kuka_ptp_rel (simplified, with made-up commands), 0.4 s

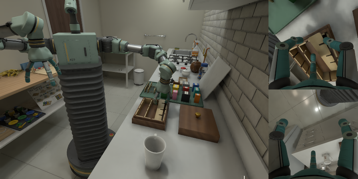R joints 103 32 -80 110 -119 127 125, 436 -122 283, 0 0 -100, 0 100 0, 142, tips 0 -82 147, 71 41 147, -71 41 147. L joints 79 65 -87 80 -131 117 31, 439 500 71, -24 2 -97, 55 83 -12, 63, tips 0 40 146, 35 -20 147, -34 -20 147. Torso joints 462. Base. Camera 1149 115 533, -86 25 -44, 27 96 1

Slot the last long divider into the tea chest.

L: PTP_REL {A1 -0.78, A2 0.33, A3 0.44, A4 2.31, A5 0.13, A6 -0.39, A7 2.19}
L: GRIP(63.6)
